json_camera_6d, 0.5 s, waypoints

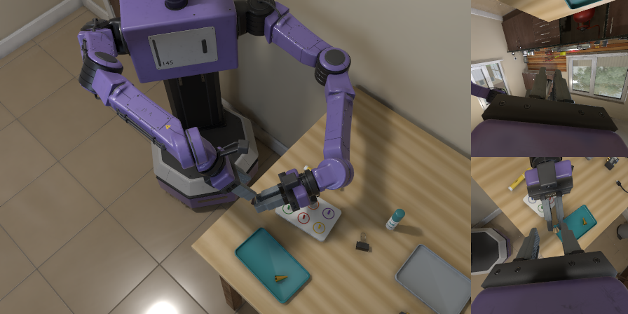R 28 73 1071, 61 45 66, 23 69 -68, 44. L 59 119 1109, -92 37 8, 21 67 -71, 17. Camera 1963, -3 -49 -87
{"right": {"position": [0.028, 0.073, 1.071], "rotation": [0.760, -0.568, -0.316, 0.233, 0.692, -0.683], "gripper": 0.044}, "left": {"position": [0.059, 0.119, 1.109], "rotation": [0.321, 0.642, 0.696, 0.209, 0.669, -0.713], "gripper": 0.017}}

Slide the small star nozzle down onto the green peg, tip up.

{"right": {"position": [0.037, 0.078, 1.067], "rotation": [0.769, -0.562, -0.305, 0.224, 0.684, -0.695], "gripper": 0.044}, "left": {"position": [0.058, 0.114, 1.108], "rotation": [0.261, 0.648, 0.716, 0.223, 0.681, -0.698], "gripper": 0.013}}
